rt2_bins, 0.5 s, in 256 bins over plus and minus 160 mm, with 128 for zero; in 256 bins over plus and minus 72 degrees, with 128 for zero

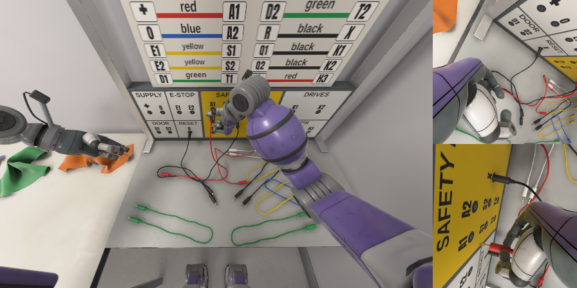R 524 23 1005, 47 78 -41, 0 -46 -89, 1, tips 18 34 106, 18 56 109, 6 45 62, -10 44 56. L 377 261 1021, -20 -94 -26, -54 -12 84, 11, tips 17 -29 107, 17 -66 108, 7 -44 74, -10 -40 66. Base. Head 0 52. Camera 138 0 1361, 62 0 -79, 0 -100 0

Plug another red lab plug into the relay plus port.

0 129 128 128 128 128 128 254 128 128 128 128 128 128 128 128 128 128 128 128 128 128 128 128 128 128 225 128 128 128 128 128 128 128 128 128 128 128 128 128 128 128 128 128
